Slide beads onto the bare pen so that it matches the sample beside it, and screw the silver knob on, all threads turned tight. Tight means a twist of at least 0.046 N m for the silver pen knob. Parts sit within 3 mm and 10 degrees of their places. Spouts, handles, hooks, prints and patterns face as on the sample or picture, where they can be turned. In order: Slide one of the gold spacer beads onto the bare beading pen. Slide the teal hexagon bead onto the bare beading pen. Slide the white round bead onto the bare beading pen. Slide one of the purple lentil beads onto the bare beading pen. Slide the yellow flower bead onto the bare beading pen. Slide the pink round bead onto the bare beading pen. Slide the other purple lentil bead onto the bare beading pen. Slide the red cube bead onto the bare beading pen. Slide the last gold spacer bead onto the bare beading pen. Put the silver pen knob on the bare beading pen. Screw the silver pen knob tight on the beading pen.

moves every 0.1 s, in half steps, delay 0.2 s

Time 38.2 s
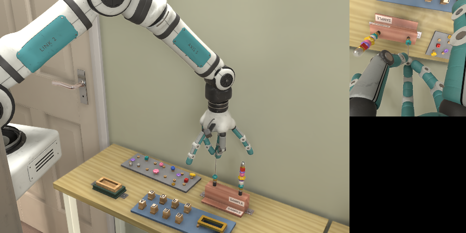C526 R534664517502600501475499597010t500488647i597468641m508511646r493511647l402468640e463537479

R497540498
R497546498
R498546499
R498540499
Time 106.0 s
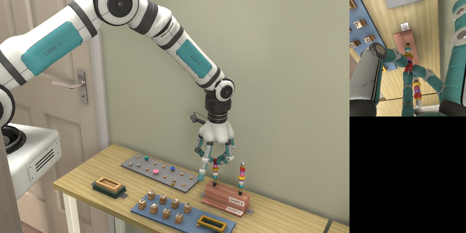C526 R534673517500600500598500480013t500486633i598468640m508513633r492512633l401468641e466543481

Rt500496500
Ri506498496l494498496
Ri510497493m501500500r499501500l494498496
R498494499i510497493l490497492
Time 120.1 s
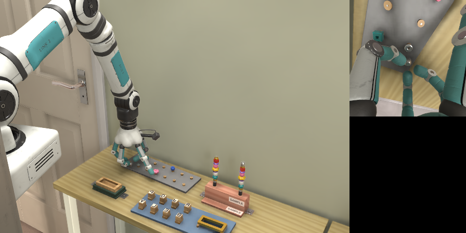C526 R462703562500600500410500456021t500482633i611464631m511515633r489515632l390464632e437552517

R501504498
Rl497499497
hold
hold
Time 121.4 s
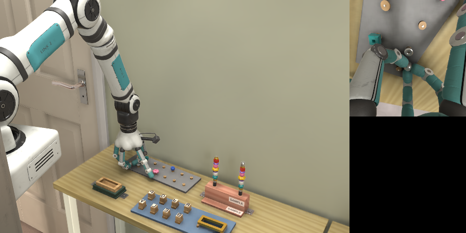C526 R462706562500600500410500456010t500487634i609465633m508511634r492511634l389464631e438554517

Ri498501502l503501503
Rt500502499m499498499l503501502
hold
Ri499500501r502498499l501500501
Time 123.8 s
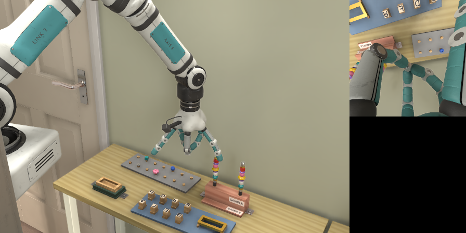C526 R516665519500600500525500597010t500488633i604466637m508510633r492511633l403469640e454529481

R564498487498546499500
R544504491498526499500
R522506495
R507502497501502498500
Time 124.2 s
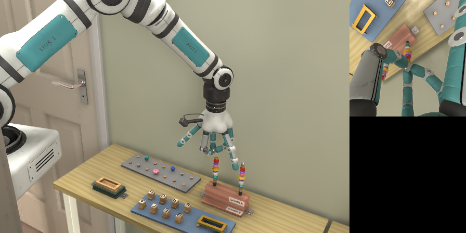C526 R533664516499600500564500577010t500488633i604466637m508510633r492511633l403469640e463536479

hold
hold
hold
hold
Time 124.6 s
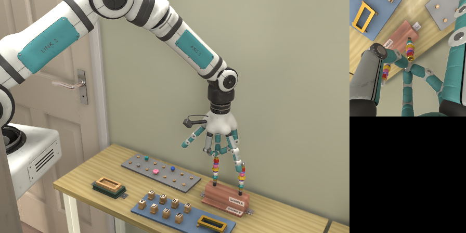C526 R535665515500600500566500575010t500488633i604466637m508510633r492511633l403469640e464538479

R496498499
hold
R496498499
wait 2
R496504502
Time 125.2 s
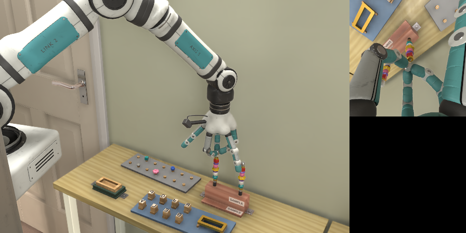C526 R535665516500600500565500576010t500488633i604466637m508510633r492511633l403469640e464538479

R496510507
R496512507
R496508502
R497506498
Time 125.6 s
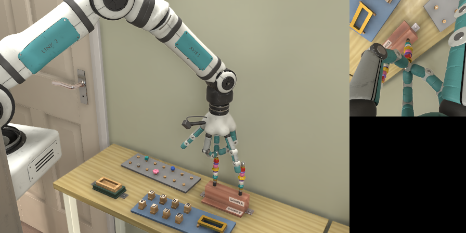C526 R534666516500600500565500576010t500488633i604466637m508510633r492511633l403469640e465539479

R498506496
hold
hold
hold
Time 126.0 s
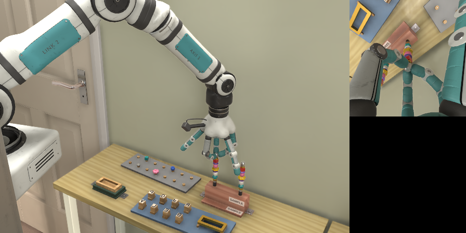C526 R534669517500600500565500576009t500488632i604466637m508510633r492510633l403469640e465540480

R498500499500514500500
R498500499500530500500i499500500m498498498l501500501
R498498499500556500500
R498498499500578500500i499501501
R498500499500588500500i495502503l501500501
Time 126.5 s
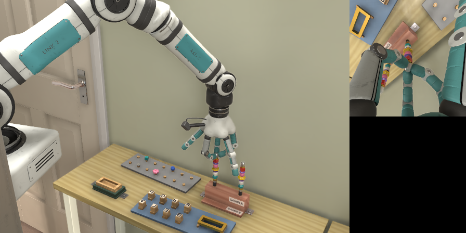C526 R534669517500600500573500568009t500488632i604466637m508510632r492511632l403469641e465540480

R498500499500590500500
R497498498500590500500i498501502
R497498498500584500500i497501502
R498498499500554500500
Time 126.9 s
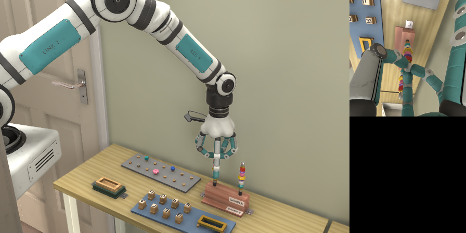C526 R535669517500600500599500513009t500488632i599468640m508510632r492511632l404469642e465541480

Ri502499498
hold
hold
R497500498t500501499i503499498m499499499r501499499
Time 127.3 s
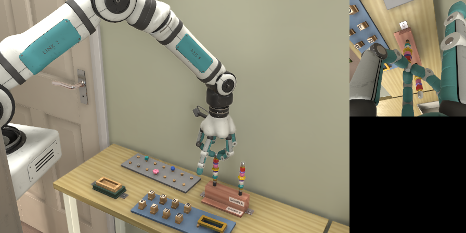C526 R534669517500600500596500472009t500488632i594469644m508510632r492511632l404469642e465541480

Rt500500499i497501502m500499500r500499500
Rt500499500i497501502m500501500r500501500
R498496499t500499500m501501500r499501500
R497482501t500499500
R497464501501500498500t500498500i502500499m501502500r499502500l499500499
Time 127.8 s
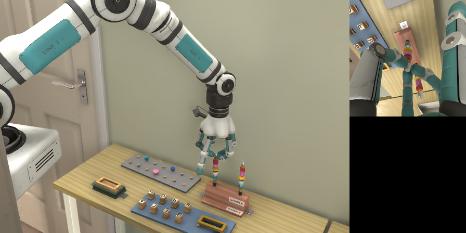C526 R534669517500600500596500473011t500487632i594469644m508511632r492511633l404469642e465541480

R498448499t500496500i504499497m502503500r498503500l497499498
R498444496i508498495l492498495
R498462496i509497494l489497493
R498486499i514495490l489496492
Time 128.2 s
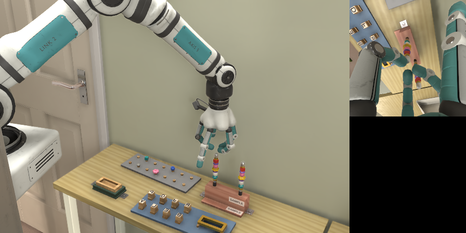C526 R534661517501600500596500473016t500484632i595469643m510513632r491513633l403468641e463537479

Ri509497493m500501500l491497493
Rl495498495
Rt500499500i506498495l497499497
R497496498t500491507i502499498m505507507r495507507l502501501
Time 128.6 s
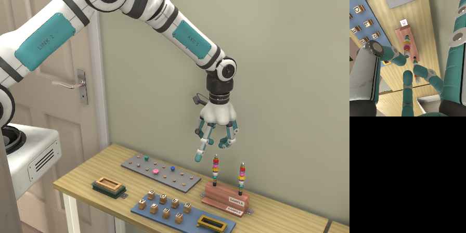C526 R534658517500600500596500473020t500482632i605466636m511514633r490514633l390464632e462535478

Rt500473515i494502504m518525516r482525516l511503508
Rt500449516i483506510m533545516r467545516l520506513
Rt500444509i480507511m534547508r465547508l522507513
Rt500454500m526535500r474536499
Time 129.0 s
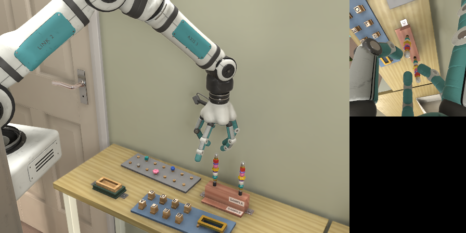C526 R534658517500600500596500473052t500466643i604466637m520527644r480527644l395466635e461534478

Rt500474496m515520496r485521496
hold
hold
Rt500498500i499500501
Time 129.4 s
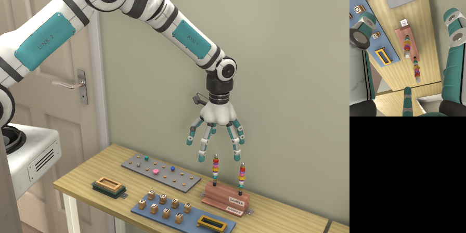C526 R534658517500600500596500473158t500412647i587472646m551570648r449571648l413472646e461534478

R498498499500484500500t500512500i495501501m498498500r502497500l505502501
R498498499500456500500t500515500i492502501m496495500r504494500l508503501
R497498498500438500500t500511499i489503500m494492499r506492499l510503500
R497498498500432500500t500506499i490503499m494492499r506492499l510503499
